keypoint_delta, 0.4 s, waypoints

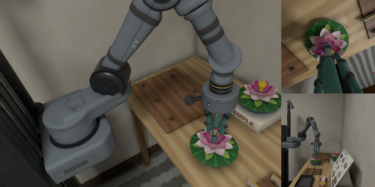R 169 585 467, -1 100 0, 64 1 -77, 35. Base. Camera 699, -10 62 78, 99 15 0

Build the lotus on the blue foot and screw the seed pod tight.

R500501499480500460520499542
